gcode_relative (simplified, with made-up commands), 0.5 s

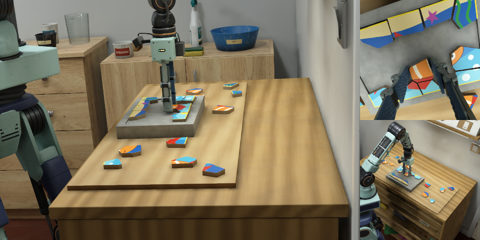R 433 257 71, -1 0 -100, -48 88 1, 46. Base. Camera 1460 -954 491, -61 74 -29, 78 62 -7

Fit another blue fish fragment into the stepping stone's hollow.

G91 G1 X-9.6 Y32.4 Z35.6 A0.0 B0.0 C0.0 S55.3
